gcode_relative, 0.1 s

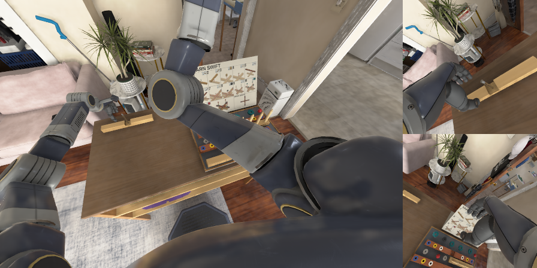R 565 -160 520, 2 0 -100, 100 0 2, 49, tips 15 15 124, 21 79 125, 4 79 125, -12 80 122, -28 81 109. L 741 271 102, 0 0 -100, -100 1 0, 54, tips 15 -13 124, 21 -81 125, 4 -82 125, -12 -82 122, -27 -84 110. Base. Head -19 56. Camera 103 -22 670, 53 -18 -83, -32 -95 0

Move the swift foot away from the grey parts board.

T1 G91 G1 X0.0 Y0.0 Z0.0 A0.0 B0.0 C0.0 S49.8
T2 G91 G1 X0.4 Y0.0 Z-11.6 A0.0 B0.0 C0.2 S53.9
